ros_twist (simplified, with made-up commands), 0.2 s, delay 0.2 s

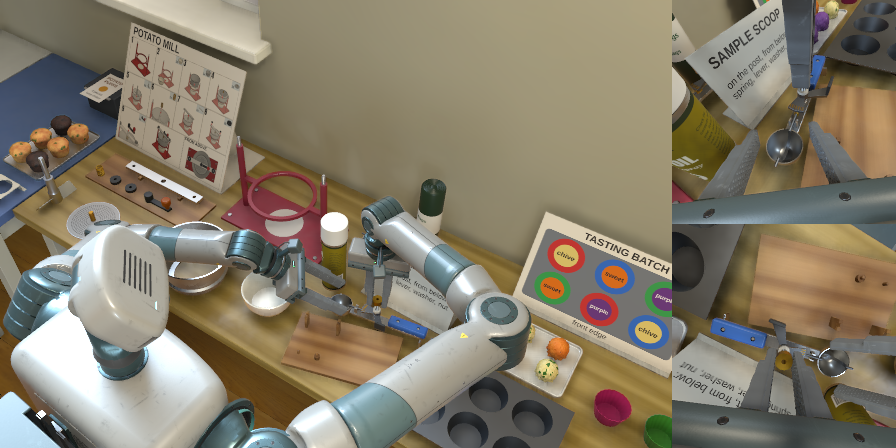R 619 -64 97, 0 -1 -100, -38 92 -1, 22. L 596 24 66, 49 -59 -65, -77 -64 0, 68. Base. Camera -191 -546 1317, 56 41 -72, 60 -80 1

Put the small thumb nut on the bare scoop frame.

right_twist: {linear: {x: 0.000, y: 0.000, z: 0.000}, angular: {x: 0.00, y: 0.00, z: 0.00}}
right_gripper: {position: 0.016}
left_twist: {linear: {x: 0.009, y: 0.000, z: -0.015}, angular: {x: -0.02, y: -0.01, z: 0.00}}
left_gripper: {position: 0.068}
cmd_vel: {linear: {x: 0.000, y: 0.000}, angular: {z: 0.00}}
